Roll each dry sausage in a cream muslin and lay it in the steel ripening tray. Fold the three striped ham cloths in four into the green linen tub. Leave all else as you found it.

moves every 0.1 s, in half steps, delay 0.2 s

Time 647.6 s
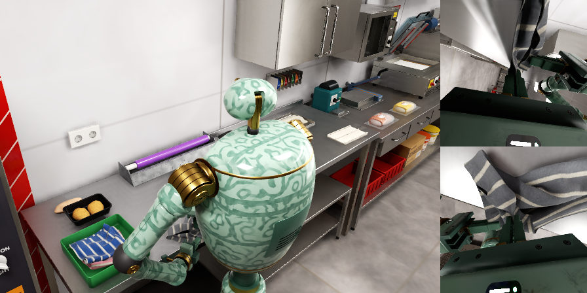C529 R487767554500600500526500596004e553719582 L491775542538509592504400508002e440714456

R503500495500512500500
R500500498
hold
R500500500
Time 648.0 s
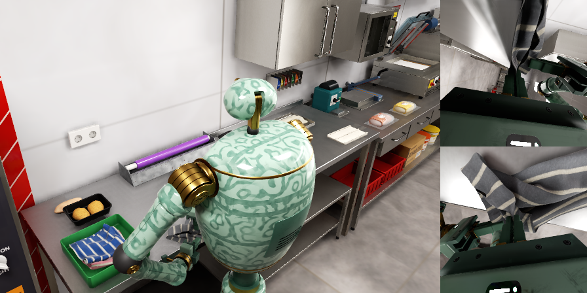C529 R488768552500600500539500592004e554720581 L491775542538509592504400508002e440714456

hold
hold
R501498494
R502498490
R503498484500502500500
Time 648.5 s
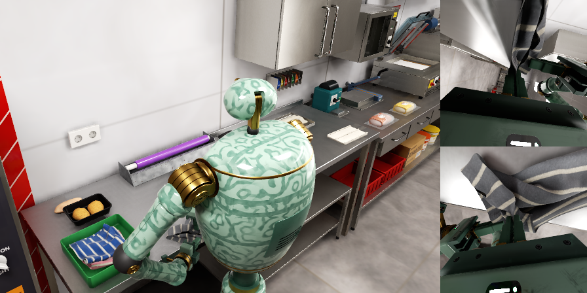C529 R487768552500600500539500592004e553720581 L491775542538509592504400508002e440714456

R503498484e499506485
R502498482500504500500
R502498482
R501498484500502500500
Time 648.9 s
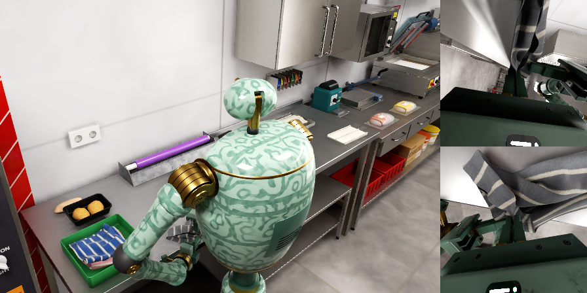C529 R488767549500600500540500592004e553721579 L491775542538509592504400508002e440714456

R502498488
R502498492
hold
hold
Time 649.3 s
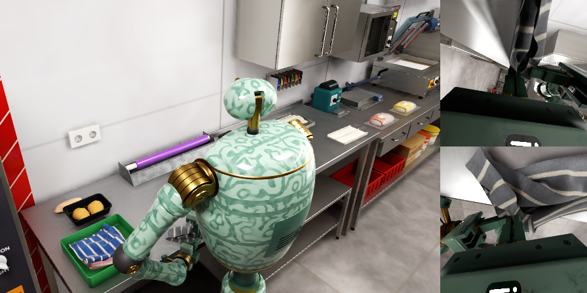C529 R488767547500600500541500591004e553721577 L491775542538509592504400508002e440714456

hold
R500500500500502500500 L500500500500500500510
hold
L500500498
hold
